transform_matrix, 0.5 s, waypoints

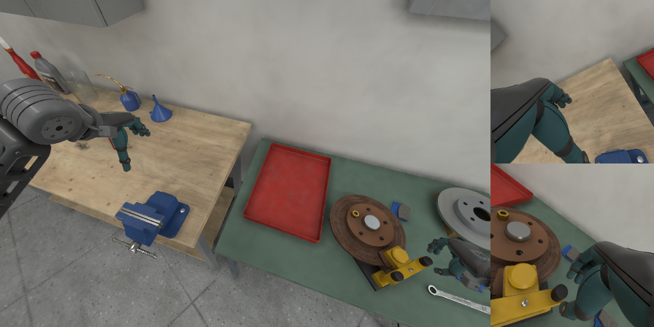R 404 -544 145, 0 0 -100, 96 -27 1, 39, tips 15 20 124, 24 74 125, 6 74 125, -10 40 66. L 557 308 397, 0 0 -100, -100 0 0, 96, tips 15 12 123, 21 -106 124, 4 -106 125, -13 -107 122. Base. Camera 235 5 780, 61 4 -79, 7 -100 0
right matrix: 0.265 0.964 0.005 0.404 0.964 -0.265 -0.001 -0.544 0.000 0.005 -1.000 0.145; gripper: 0.039; thumb: 0.015 0.020 0.124; index: 0.024 0.074 0.125; middle: 0.006 0.074 0.125; ring: -0.010 0.040 0.066
left matrix: 0.000 -1.000 0.000 0.557 -1.000 0.000 0.000 0.308 0.000 0.000 -1.000 0.397; gripper: 0.096; thumb: 0.015 0.012 0.123; index: 0.021 -0.106 0.124; middle: 0.004 -0.106 0.125; ring: -0.013 -0.107 0.122
base: 0.000 0.000 0.000

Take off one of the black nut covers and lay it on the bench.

right matrix: 0.264 0.964 0.008 0.404 0.964 -0.265 0.002 -0.543 0.004 0.007 -1.000 0.120; gripper: 0.038; thumb: 0.015 0.022 0.124; index: 0.024 0.072 0.125; middle: 0.006 0.073 0.125; ring: -0.010 0.040 0.067
base: 0.000 0.001 0.000
